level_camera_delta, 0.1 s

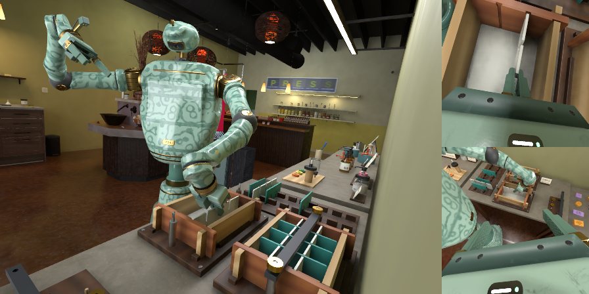R -438 -84 820, 75 62 -24, -15 -19 -97, 110. L 25 336 681, 35 81 47, 81 0 -59, 5. Base. Camera 1245, 2 18 98, 100 -10 0

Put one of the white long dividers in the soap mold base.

R500500500 L500500500500500500519 B500500500
